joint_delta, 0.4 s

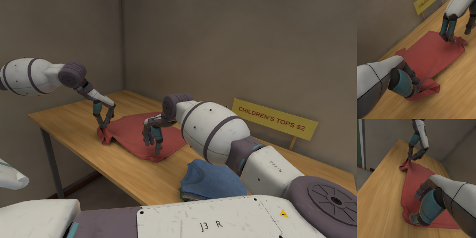R joints 122 55 -85 117 90 -56 -1, 676 -94 863, 0 0 -100, 45 89 0, 48, tips 21 24 154, 30 92 155, 6 92 155. L joints 115 60 -72 124 70 -76 43, 670 180 878, -11 2 -99, -93 36 11, 0, tips 20 -52 152, 32 -60 154, 6 -64 154. Torso joints 275. Base. Camera 126 -459 1321, 81 38 -44, 47 -88 9

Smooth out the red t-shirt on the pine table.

R476487527464613473291499t500500500i500500500m500500500 L500500500500500500500501t505474489i497519491m501509495 B500500500
